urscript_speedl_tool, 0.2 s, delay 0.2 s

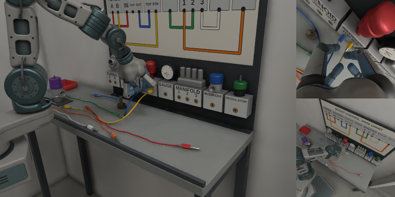R -35 324 934, 33 86 38, 74 2 -67, 36, tips 0 -35 161, 3 0 152, 0 20 124, -21 0 124. Base. Camera 431, -2 36 93, 100 5 0

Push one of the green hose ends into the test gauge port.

speedl(in_tool([-0.038, -0.031, -0.046, -0.18, 0.11, 0.50]), a=5)
rq_move(212)
set_thumb([0.000, 0.005, -0.008])
set_index([0.000, 0.000, 0.000])
set_middle([0.000, 0.000, 0.000])
set_ring([0.000, 0.000, 0.000])
set_base([0.000, 0.000, 0.00])
